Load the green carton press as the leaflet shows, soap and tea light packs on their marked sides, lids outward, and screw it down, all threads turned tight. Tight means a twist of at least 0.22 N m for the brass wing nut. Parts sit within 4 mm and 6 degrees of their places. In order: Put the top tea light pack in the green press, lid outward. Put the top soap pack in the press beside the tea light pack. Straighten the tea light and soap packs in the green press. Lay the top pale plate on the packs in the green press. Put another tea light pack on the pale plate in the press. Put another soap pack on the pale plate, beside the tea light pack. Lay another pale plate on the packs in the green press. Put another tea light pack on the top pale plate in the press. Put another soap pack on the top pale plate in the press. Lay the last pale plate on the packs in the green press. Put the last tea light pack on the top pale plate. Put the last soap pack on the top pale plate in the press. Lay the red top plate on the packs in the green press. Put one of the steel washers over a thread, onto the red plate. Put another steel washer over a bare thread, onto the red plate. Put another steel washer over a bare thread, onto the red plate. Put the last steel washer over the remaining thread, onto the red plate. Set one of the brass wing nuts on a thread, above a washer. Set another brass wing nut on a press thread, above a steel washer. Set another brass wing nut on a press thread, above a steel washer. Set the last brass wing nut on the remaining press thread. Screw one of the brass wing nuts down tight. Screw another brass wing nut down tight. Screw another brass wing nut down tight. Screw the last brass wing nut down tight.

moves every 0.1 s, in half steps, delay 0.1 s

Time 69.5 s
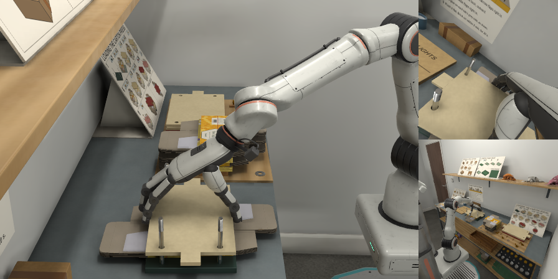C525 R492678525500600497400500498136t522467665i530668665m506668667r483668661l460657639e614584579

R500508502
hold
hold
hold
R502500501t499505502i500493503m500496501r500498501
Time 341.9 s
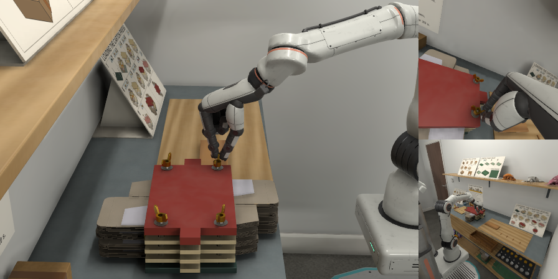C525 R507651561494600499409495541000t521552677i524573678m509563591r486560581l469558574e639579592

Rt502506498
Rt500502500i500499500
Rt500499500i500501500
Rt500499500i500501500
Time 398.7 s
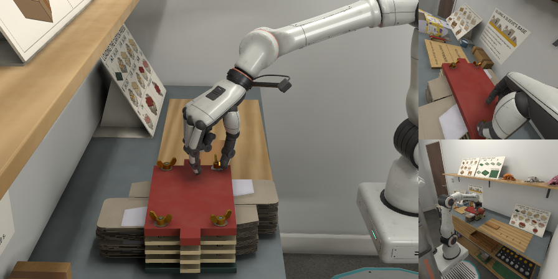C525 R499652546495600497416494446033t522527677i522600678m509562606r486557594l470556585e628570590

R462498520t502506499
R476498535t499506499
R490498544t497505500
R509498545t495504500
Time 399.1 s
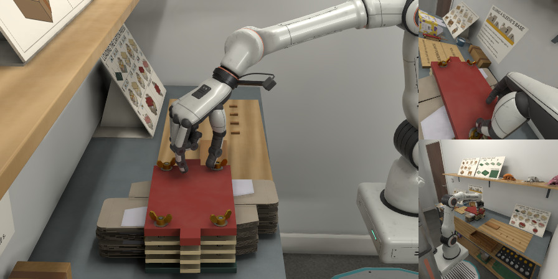C525 R494652552495600496416494446025t527535676i522600678m509562606r486557594l470556585e623571591

R526500537t494501500
R540500521t494497500
R547502505t496494501
R542500485t499493501
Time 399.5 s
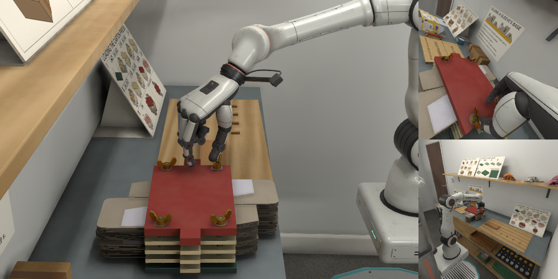C525 R501652556494600496416493446022t518538676i522600678m509562606r486557594l470556585e630570592

R531500469t501494501
R512498458t503495501
R493498456
R477500465t505500500
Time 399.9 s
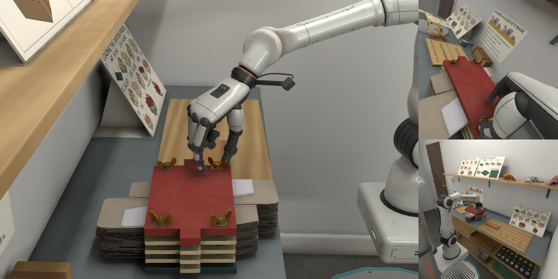C525 R503652548495600496416493446032t518528677i522600678m509562606r486557594l470556585e632570591

R464498480t505503500
R459498500t504505499
R460498514t501507499
R475498515t499507499
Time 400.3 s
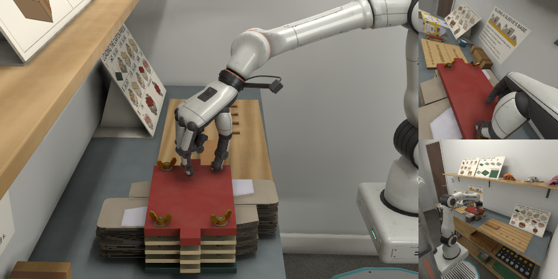C525 R496652546495600496416494446031t525529677i522600678m509562606r486557594l470556585e626571590

Rt497506499
Rt496504500
Rt496502500
Rt496501500
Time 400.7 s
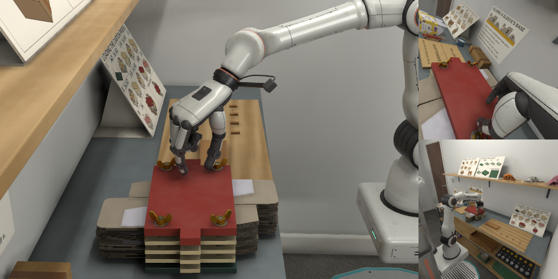C525 R494652547495600496416494446025t524535676i522600678m509562606r486557594l470556585e623571590

Rt496499500
hold
R501498506t496498500
R499498521
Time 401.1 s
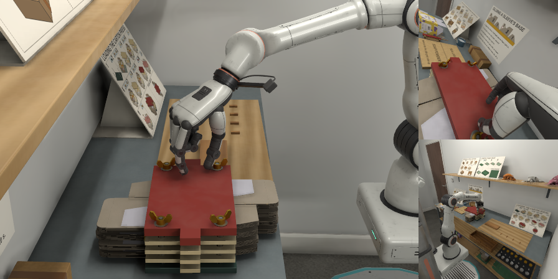C525 R494653548495600496416493446025t522535677i522600678m509562606r486557594l470556585e623571590

R497498536t497498500
R502498541t497497500
R513500534
R519500524t498496500
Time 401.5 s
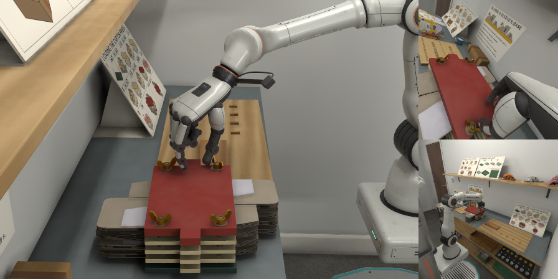C525 R494652555495600496416493446024t520536676i522600678m509562606r486557594l470556585e624571591

R520500514t499495500
R512500507t500494500
Rt501493501
hold
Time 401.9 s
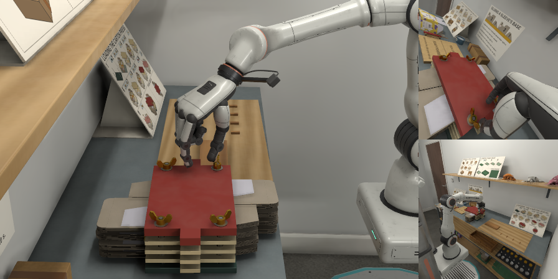C525 R497653557494600496416493446026t519534676i522600678m509562606r486557594l470556585e627570592

Rt502494501
R506498500t503495501
R513498501
R521500503t504496501
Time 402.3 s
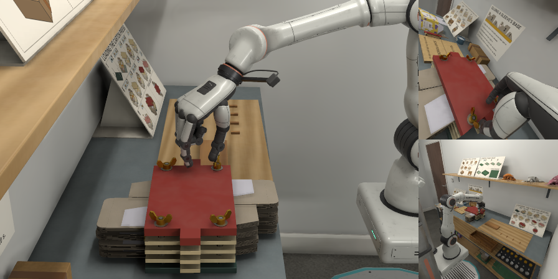C525 R497653557495600496416493446028t519532676i522600678m509562606r486557594l470556585e627570592

R525500500
R522498497
Rt504498500
hold
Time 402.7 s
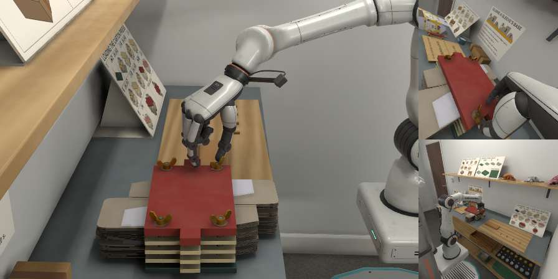C525 R501653557494600496416493446029t520531677i522600678m509562606r486557594l470556585e631570592

Rt505498500
hold
R505498497t505499501
R511498493t505499501
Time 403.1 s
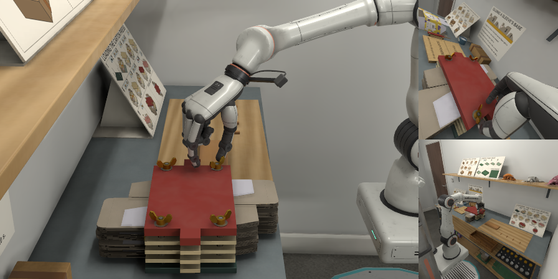C525 R501653557494600496416493446029t520531677i522600678m509562606r486557594l470556585e631570592

R517498487
R519498485t505500500
R514498484
R511498487
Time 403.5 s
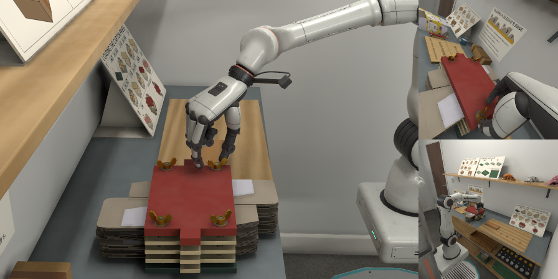C525 R503653555494600497416493446027t520533677i522600678m509562606r486557594l470556585e633570592

Rt507499500
hold
Rt508499500
hold
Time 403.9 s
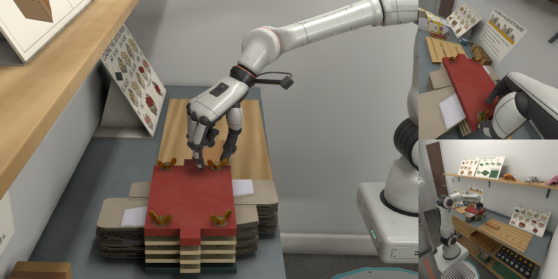C525 R504653554494600497416493445028t519532676i522600678m509562606r486557594l470556585e633570592

R507498488t509500501
R508498482
R507498480t510501501
R505498480t510503500
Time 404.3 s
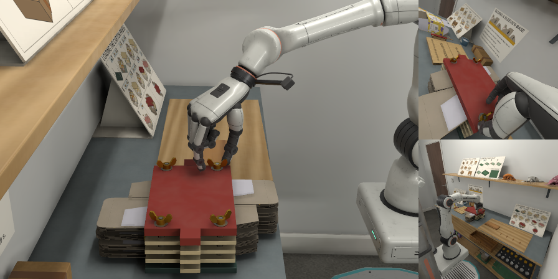C525 R504653552494600497417493445031t519529677i522600678m509562606r486557594l470556585e633569592

R504498484
Rt510506499
Rt510507499
Rt510508499
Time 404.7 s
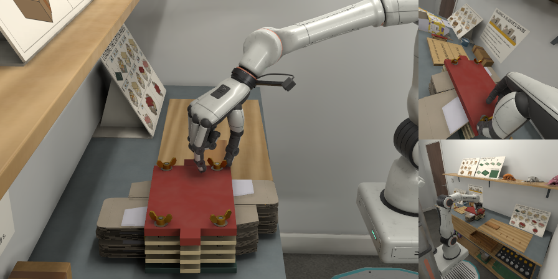C525 R505653551494600497417494445031t521529677i522600678m509562606r486557594l470556585e633570592

R502498493t510508499
Rt509509499
Rt509510498
Rt508510498
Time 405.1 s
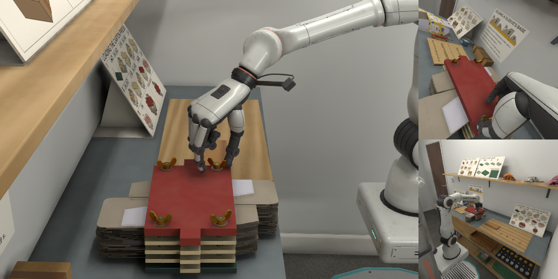C525 R505653551494600497417494445030t522530677i522600678m509562606r486557594l470556585e633570592

R498498486t508510498
R497496480t508510499
R495496481t507511499
R496496483t507512498
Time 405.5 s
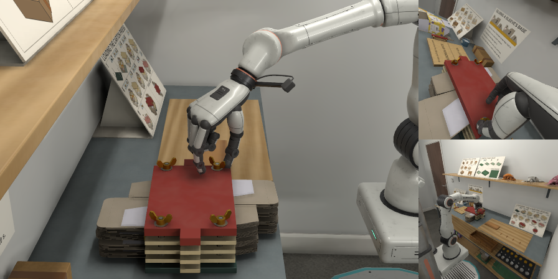C525 R504653549495600497417494445031t522529677i522600678m509562606r486557594l470556585e632570591

R497498486
Rt507514498
Rt507515498
hold
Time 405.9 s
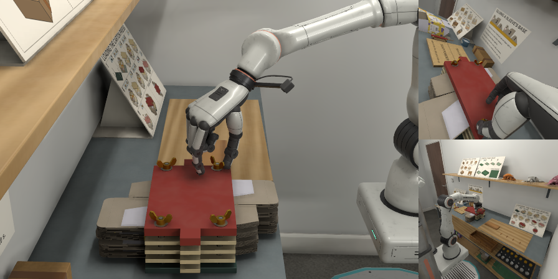C525 R504653549495600497416494445031t522529677i522600678m509562606r486557594l470556585e632570591

R498496490t507516497
R495496487t506516497
R490498484t506517497
R488498485t506519497
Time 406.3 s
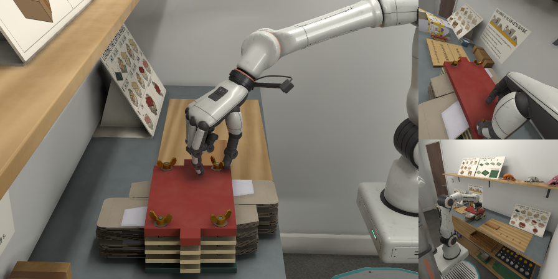C525 R503653548495600497416494445033t522527677i522600678m509562606r486557594l470556585e631570591

R488498485t507522497
Rt507525496
Rt507528496
Rt507530495
Rt507532494
R491498490t507533494
R489498488t507535493
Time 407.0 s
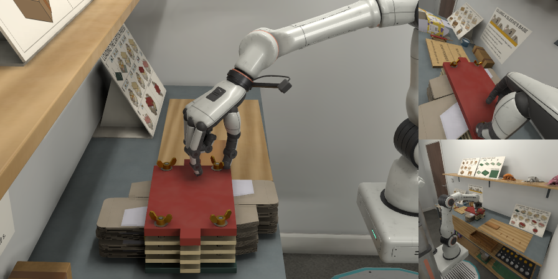C525 R502653547496600497416495445037t521523678i522600678m509562606r486557594l470556585e630570591

R484498487t507537492
R484498486t507539492
R484498486t507541491
Rt507543490
